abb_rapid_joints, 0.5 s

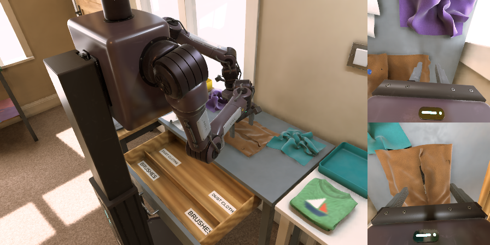R joints 11 -5 -17 84 -23 -94 -49, 484 -58 863, 3 0 -100, -100 0 -3, 110. L joints 77 9 -117 50 -53 0 47, 610 100 849, 17 0 -99, 99 0 17, 34. Torso joints 846. Base. Camera -241 -683 1613, 45 67 -59, 78 -61 -10
T_ROB_R: MoveAbsJ [10.9,-4.7,-17.3,84.0,-23.2,-94.4,-48.9], vmax, fine, tool0;
T_ROB_R: g_MoveTo 109.8;
T_ROB_L: MoveAbsJ [77.0,8.6,-116.6,50.0,-52.8,0.4,46.8], vmax, fine, tool0;
T_ROB_L: g_MoveTo 33.8;
Set_torso [846.4];
Set_base [0.0,0.0,0.0];

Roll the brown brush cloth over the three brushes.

T_ROB_R: MoveAbsJ [8.4,-5.2,-19.3,85.6,-22.8,-95.6,-47.3], vmax, fine, tool0;
T_ROB_L: MoveAbsJ [77.0,8.6,-116.6,49.8,-52.8,0.4,46.8], vmax, fine, tool0;
